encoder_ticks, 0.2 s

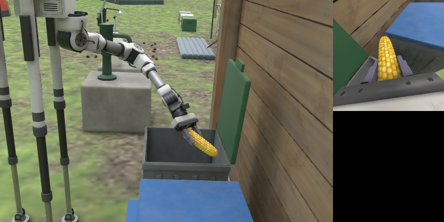R joints -50 75 117 104 142 18 -35, 785 -174 727, 51 -63 -59, -78 -63 0, 48. Torso joints 630. Camera 599 -1521 1386, 4 93 -37, 100 -2 4
1479,2897,3375,3226,3665,2248,1654,48,630

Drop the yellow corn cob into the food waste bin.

1387,2888,3404,3253,3660,2223,1704,43,629
